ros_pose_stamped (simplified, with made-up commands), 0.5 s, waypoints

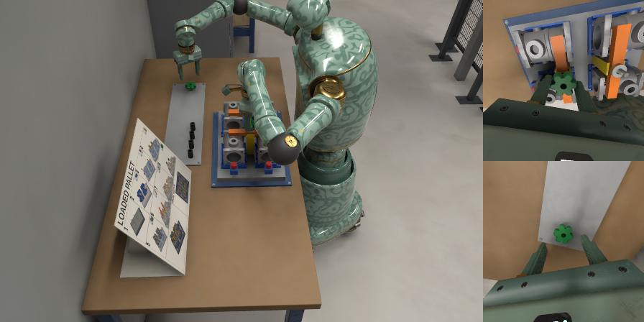R 612 -196 81, 0 -1 -100, 89 47 0, 66. L 367 232 162, -1 0 -100, -37 -93 0, 46. Base. Camera 439 1333 1104, -3 -70 -72, -100 3 0
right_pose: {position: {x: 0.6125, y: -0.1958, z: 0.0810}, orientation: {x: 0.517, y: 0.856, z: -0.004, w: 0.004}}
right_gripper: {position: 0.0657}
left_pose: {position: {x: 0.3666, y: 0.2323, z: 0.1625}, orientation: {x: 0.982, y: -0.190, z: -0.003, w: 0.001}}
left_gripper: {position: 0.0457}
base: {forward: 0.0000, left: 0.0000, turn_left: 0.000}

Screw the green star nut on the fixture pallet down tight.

right_pose: {position: {x: 0.6125, y: -0.1954, z: 0.0808}, orientation: {x: 0.517, y: 0.856, z: -0.004, w: 0.004}}
left_pose: {position: {x: 0.3663, y: 0.2324, z: 0.1618}, orientation: {x: 0.778, y: -0.629, z: -0.001, w: 0.003}}
left_gripper: {position: 0.0597}
